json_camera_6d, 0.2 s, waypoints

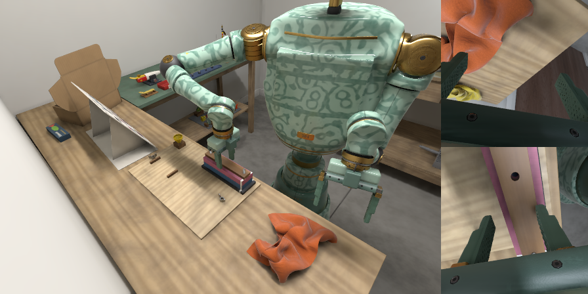R 18 50 869, 7 78 63, 71 -48 51, 52. L 312 160 623, -14 95 29, 87 25 -42, 110. Base. Camera 677, -7 -78 -62
{"right": {"position": [0.018, 0.050, 0.869], "rotation": [-0.699, -0.408, 0.587, 0.711, -0.480, 0.513], "gripper": 0.052}, "left": {"position": [0.312, 0.160, 0.623], "rotation": [0.467, -0.193, 0.863, 0.874, 0.250, -0.417], "gripper": 0.110}, "base": [0.000, 0.000, 0.000]}

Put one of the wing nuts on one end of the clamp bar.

{"right": {"position": [0.010, 0.073, 0.834], "rotation": [-0.665, -0.430, 0.611, 0.744, -0.460, 0.485], "gripper": 0.052}, "left": {"position": [0.312, 0.160, 0.623], "rotation": [0.467, -0.193, 0.863, 0.874, 0.250, -0.417], "gripper": 0.110}, "base": [0.000, 0.000, 0.000]}
